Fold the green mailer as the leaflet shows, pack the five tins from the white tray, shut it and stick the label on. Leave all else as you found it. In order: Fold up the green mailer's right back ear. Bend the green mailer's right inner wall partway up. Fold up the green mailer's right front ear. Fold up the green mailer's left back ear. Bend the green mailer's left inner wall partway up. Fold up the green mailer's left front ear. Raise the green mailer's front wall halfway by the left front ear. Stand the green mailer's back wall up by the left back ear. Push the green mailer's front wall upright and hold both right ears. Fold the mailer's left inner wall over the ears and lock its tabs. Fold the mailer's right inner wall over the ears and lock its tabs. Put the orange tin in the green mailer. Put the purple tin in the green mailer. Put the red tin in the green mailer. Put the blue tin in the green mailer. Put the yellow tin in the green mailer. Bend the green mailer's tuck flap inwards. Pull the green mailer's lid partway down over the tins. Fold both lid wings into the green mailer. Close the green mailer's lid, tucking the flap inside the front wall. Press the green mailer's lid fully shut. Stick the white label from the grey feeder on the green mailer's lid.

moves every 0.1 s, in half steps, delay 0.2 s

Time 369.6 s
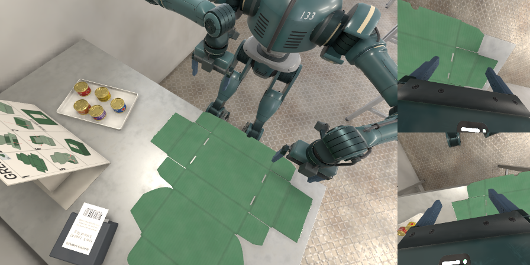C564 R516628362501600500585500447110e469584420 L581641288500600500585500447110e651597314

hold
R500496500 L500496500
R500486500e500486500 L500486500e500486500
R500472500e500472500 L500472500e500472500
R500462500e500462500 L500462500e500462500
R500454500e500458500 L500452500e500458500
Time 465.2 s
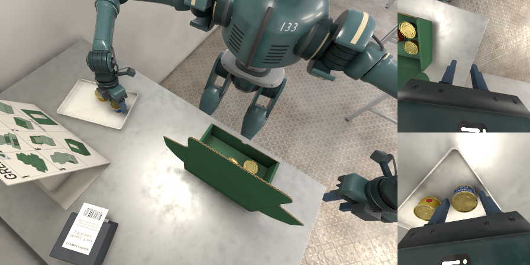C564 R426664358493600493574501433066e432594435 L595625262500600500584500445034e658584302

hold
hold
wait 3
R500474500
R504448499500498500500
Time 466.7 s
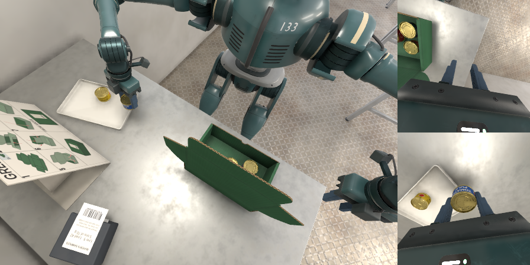C564 R448645348493599493578501438051e430592422 L595625262500600500584500445034e658584302

R596482458500490500500
R594482457500492500500e511500404
R594484454500494498500e518498400
R590486446500494498500e527494395
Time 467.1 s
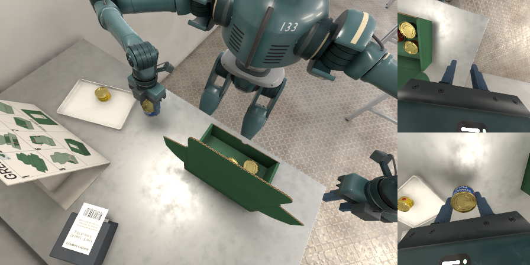C564 R466642339493599492582501443051e430594407 L595625262500600500584500445034e658584302

R584492437e535500397
R579496432
R580500428
R578500427
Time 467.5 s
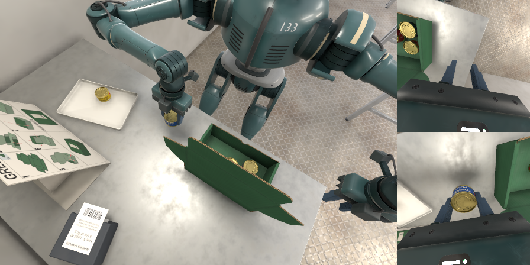C564 R488639325494600493584501446051e439594378 L595625262500600500584500445034e658584302

R576500427
R576502425
R576508427
R570520434
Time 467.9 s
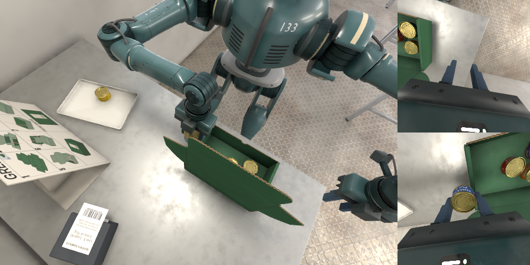C564 R503639311494600493584501446051e450594364 L595625262500600500584500445034e658584302

R547554455
R521586478
R504592493
R498578498
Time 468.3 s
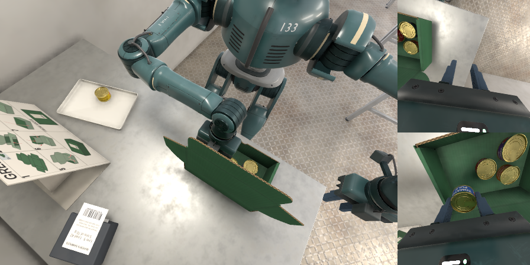C564 R518645298494600493584501446051e464595351 L595625262500600500584500445034e658584302

R498560500
R500544500500500500512
R500524502
hold
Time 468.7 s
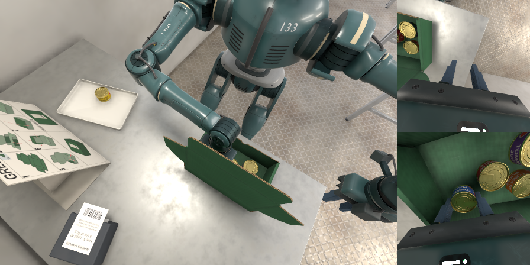C564 R518663297494600492584501446051e466605352 L595625262500600500584500445034e658584302

R498500500
hold
hold
hold
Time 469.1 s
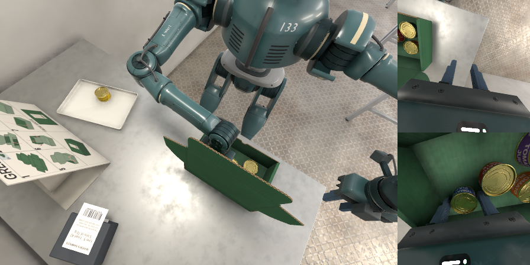C564 R518665297494600492584501446063e466605352 L595625262500600500584500445034e658584302

R500474500
R500444500
R500416500
R497402503
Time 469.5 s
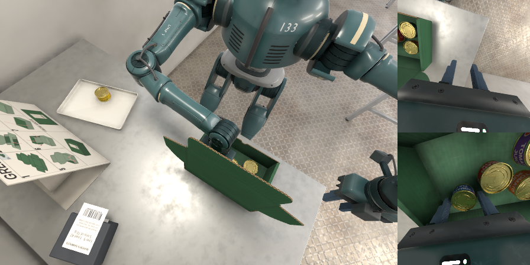C564 R518661297494600492584501446063e466604352 L595625262500600500584500445034e658584302

R479410522
R458430542
R438462558
R427490570
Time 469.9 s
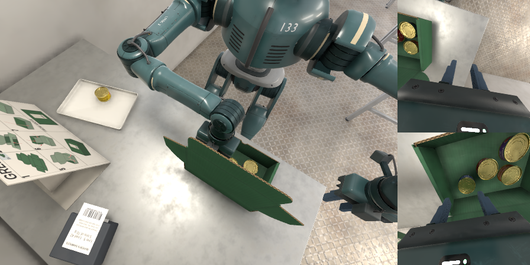C564 R515642300494600492584500446063e462595352 L595626262500600500584500445034e658584302

R420500574
R419500576
R421502577
R419502576504500499500
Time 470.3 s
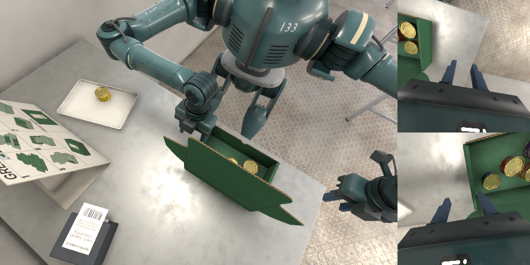C564 R499639315495600492584500446063e447593366 L595625262500600500584500445034e658584302

R419502570
R415502567502502500500
R411504560500504500500
R406506555500506500503
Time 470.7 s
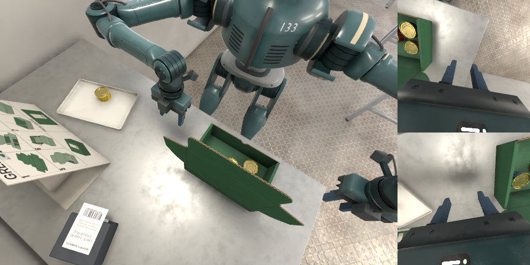C564 R481639331495600493584500446063e435593387 L595625262500600500584500445034e658584302

R405506550502506500500
R405506548502506500503
R403506548500506500500
R405506548500506500500
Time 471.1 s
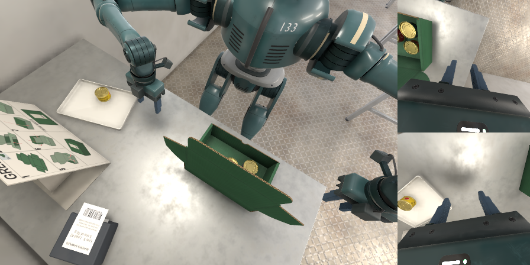C564 R461640343495600493582500443069e430592411 L595625262500600500584500445034e658584302

R405506548500508500500
R403506550502508502504
R401506550502506502500
R403506548500506500500
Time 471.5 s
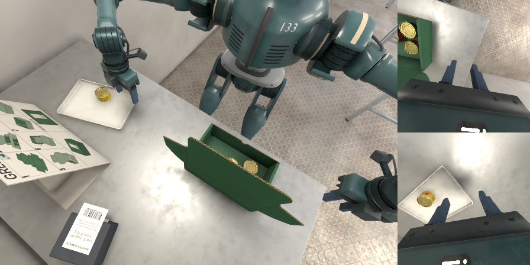C564 R440641355495600494579500438072e431591431 L595625262500600500584500445034e658584302

R403506548500506500500
R408506547500506502505
R421506540500506502500
R440504530500504500500
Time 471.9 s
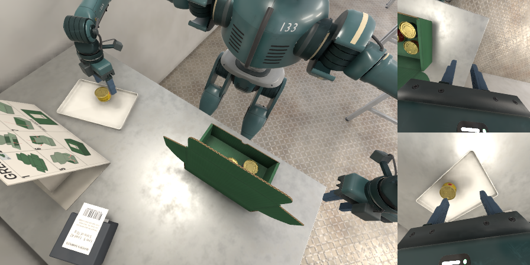C564 R416643367494600494576500435078e435588444 L595625262500600500584500445034e658584302

R468500515
hold
R500500500
hold
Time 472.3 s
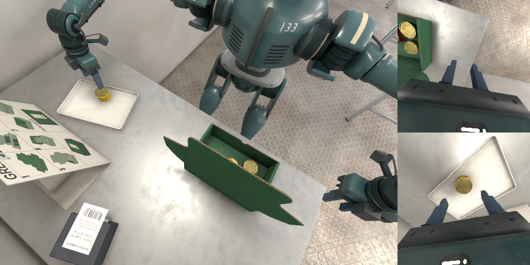C564 R408643371495600494575500433078e436588446 L595625262500600500584500445034e658584302

R500504500
R500516500
R500532500
R498548498
R498558498
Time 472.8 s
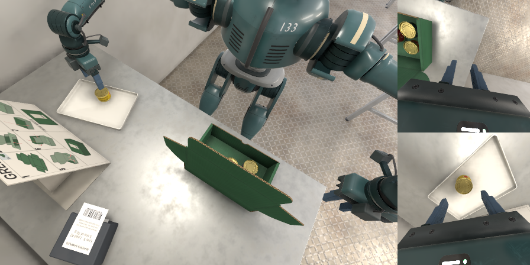C564 R408645371494600494575500433078e436588446 L595625262500600500584500445034e658584302

R500560500
R500552500500502502492
R500544500
R500534500498500500500
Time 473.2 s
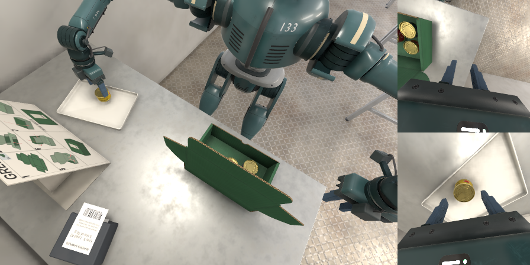C564 R407656371494600494575501433078e435589444 L595625262500600500584500445034e658584302

R498520500
hold
hold
R502500500500500500472
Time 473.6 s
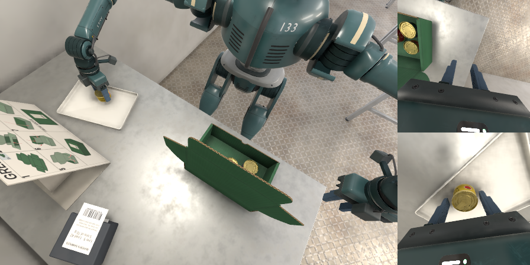C564 R407664371494600494574500433070e435590443 L595625262500600500584500445034e658584302

hold
hold
hold
hold
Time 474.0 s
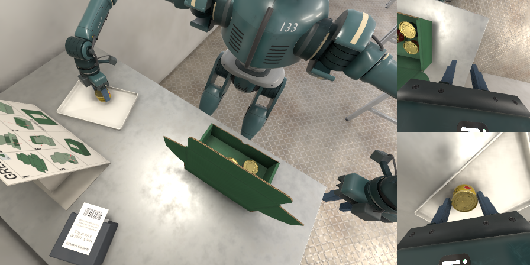C564 R407664371494600494574500433052e435590443 L595625262500600500584500445034e658584302

hold
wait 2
R500474500
R502448498
R521430490500498500500
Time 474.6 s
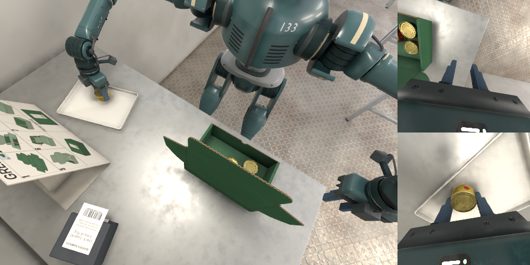C564 R407662371494600494574500433051e435590444 L595625262500600500584500445034e658584302

R545428481
R570448473502496500500
R588474464502494500500
R597486460500494500500e488504471
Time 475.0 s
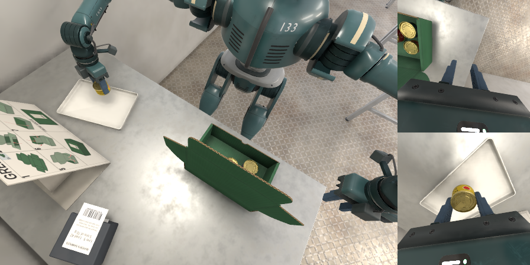C564 R414649368494600494575500434051e435589445 L595625262500600500584500445034e658584302

R597486458500494500500e485502466
R597486458500494498500e485506456
R597488460500494498500e486510446
R595488460500494500500e485506437
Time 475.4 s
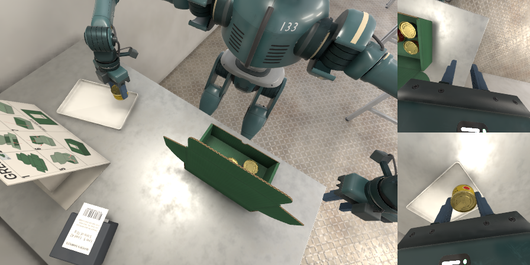C564 R438645358494600494578501438051e432590436 L595625262500600500584500445034e658584302

R595486460500492500500e488508428
R597486460500492498500
R597486460500494498500
R593486459500494500500
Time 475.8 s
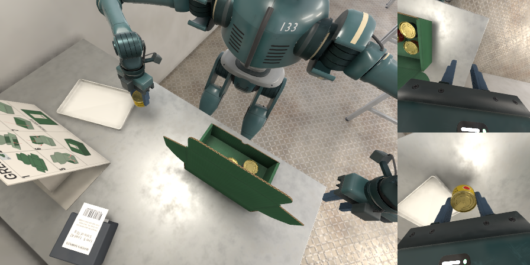C564 R456643350494600494581501441051e430591425 L595625262500600500584500445034e658584302

R596486458500494500500
R596488456500496500500
R592492453498496500500
R591496451
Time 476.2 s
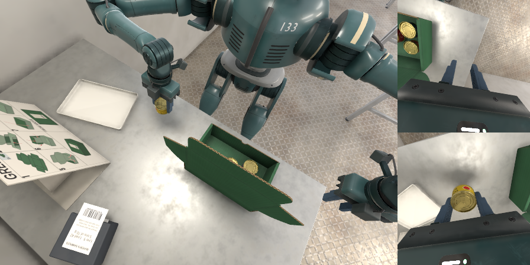C564 R477640341494600494583501445051e431594403 L595625262500600500584500445034e658584302

R590498446e544498397
R590500444
R588500444
R588500444
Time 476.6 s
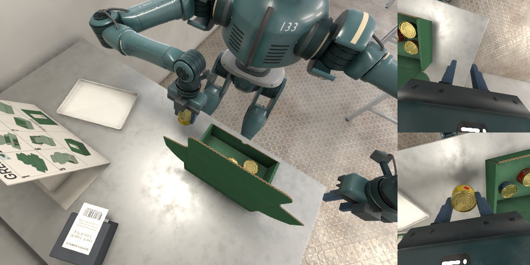C564 R498639329494600493584501446051e439594379 L595625262500600500584500445034e658583302

R589500442
R586508444
R581522448
R554554467
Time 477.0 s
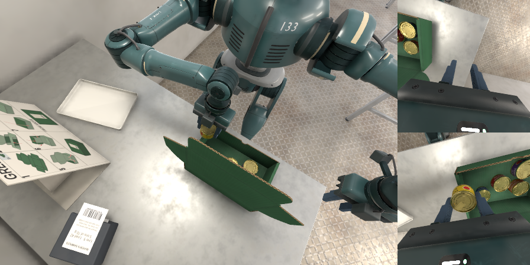C564 R517639317494600493584501446051e453594360 L595625262500600500584500445034e658583302

R524586483
R505592495500500498500
R500578500
R500558500
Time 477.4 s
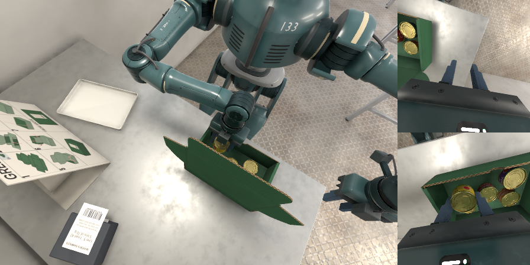C564 R527653310494600493584501446051e465599351 L595625262500600500584500445034e658583302

R500542500500500500512
R500524502
hold
hold
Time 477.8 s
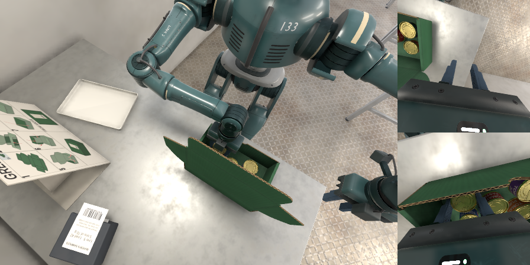C564 R527665311494600494584501446060e465606353 L595625262500600500584500445034e658583302

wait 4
R498500500
hold
hold
hold
R500480500 L484496497503504505500
R500458500 L468492495508510510487
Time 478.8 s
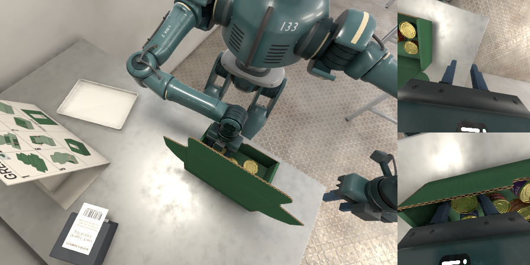C564 R527665311494600494584501446063e465606353 L595625262500600500584500445034e658583302

R500436500 L451488491511516515500
R500420500 L441486489513518517466
R500408500 L447486490511516515500
R500406498500500500497 L462490494508512512500
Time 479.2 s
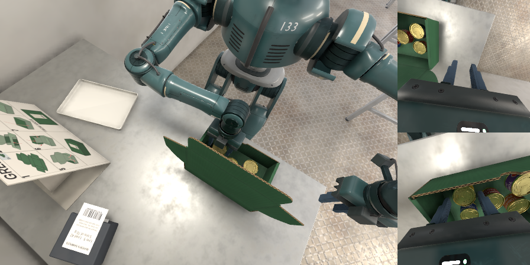C564 R527657311495600494584501446063e465602352 L589624261494600505580508440025e654583299

R501406494500498498497e502440492 L480494498505506507500
R503406488502500498489e508428492 L494498499502502502500e495500497
R503404484504500499500e513418495 Le500492498
R502404482504500499487e515418497
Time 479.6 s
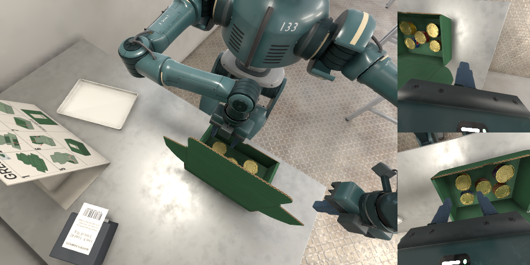C564 R527634310496600494584500446056e465587350 L580622259486598513573519434000e648584295

R502410484504500499500e516420503
R502408484504500499486e519422506
R502406482502500498500e526414510
R502406482502500498486e528426510
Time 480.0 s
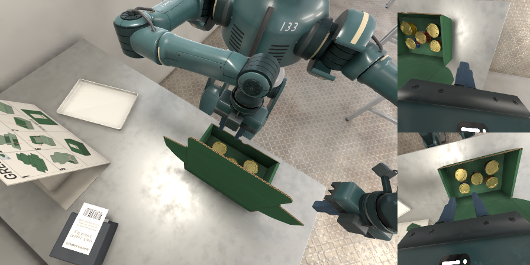C564 R527616306497600496584501446038e468573350 L580622259486598513572519434000e649583295

R504406482502500498500e534430512
R502408480505500497489e540432513
R495418466502500498500e547440510
R487432448498500502493e554454504
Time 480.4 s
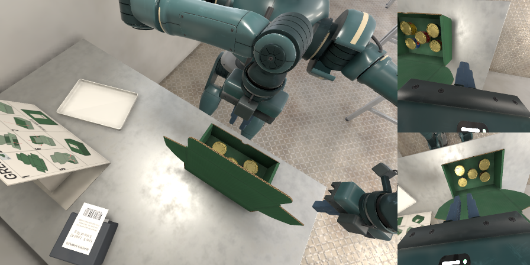C564 R528594302498600498584501446016e474556352 L580622259486598513572519434000e649583295

R477460427495500503500e558480490
R470484415493500505500e560504479
R469500419491500504500
R474508433493500505500
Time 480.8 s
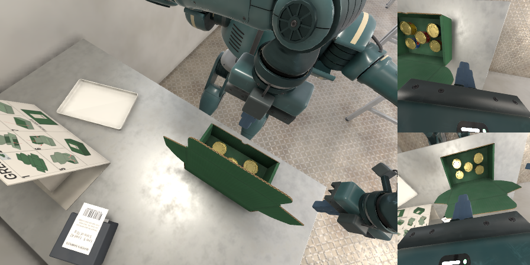C564 R525580292498600498584501447000e486546352 L580622259486598513572519434000e649583295

R485520458495502503500
R494530480
R495522493498500502500
hold
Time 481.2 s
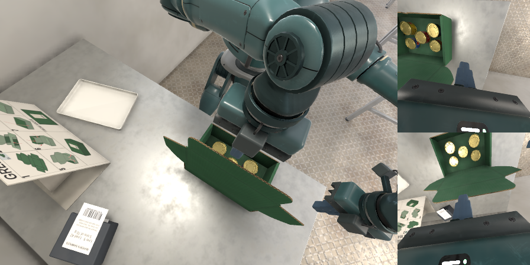C564 R520582278495600494584501446000e495551348 L580622259486598513572519434000e649583295

hold
hold
R495508497
R491516494
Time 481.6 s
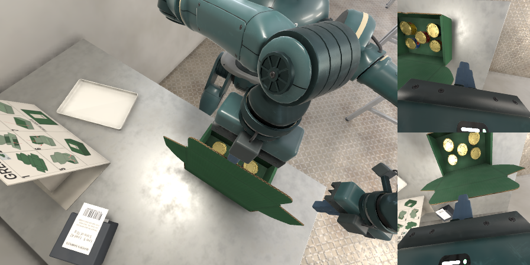C564 R520584277495600493584501446000e494551348 L580622259486598513572519434000e649583295

R494518499
R500516508498500502500
R505518515497500503500
R508518520499500504500
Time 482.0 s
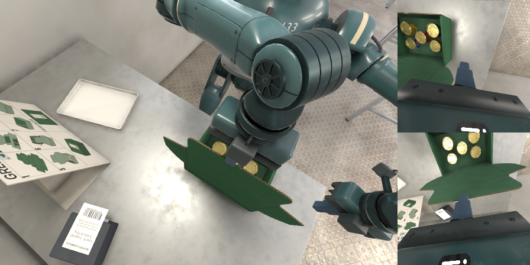C564 R519585277495600492584500446000e493552347 L580622259486598513572519434000e649583295

R509520525499500504500
R510524527497500505500
R515532534494500507500
R519542541492500508500
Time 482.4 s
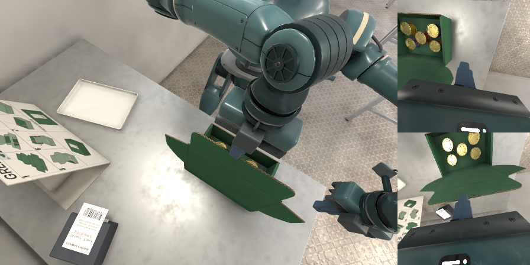C564 R521585281493599488584500446000e488550350 L580622259486598513572519434000e649583295

R519558541490500510500
R514572538490502510500
R509574531487502511500
R507572522485500511500
